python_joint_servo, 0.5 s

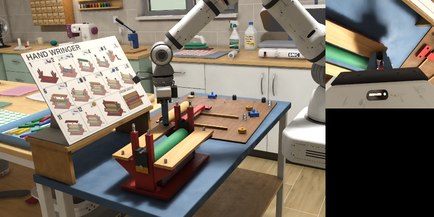R joints -36 34 96 0 50 2, 516 334 129, 0 0 -100, 57 -82 0, 18. Torso joints 544. Base. Camera -148 1259 528, 56 -77 -30, -82 -57 -6
arm.servo_j([-0.634, 0.600, 1.673, -0.005, 0.866, 0.029])
arm.gripper.move(0.018)
torso.move(0.544)
base.move(0.000, 0.000, 0.000)

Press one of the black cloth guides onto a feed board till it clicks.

arm.servo_j([-0.634, 0.599, 1.670, -0.005, 0.869, 0.037])
arm.gripper.move(0.033)
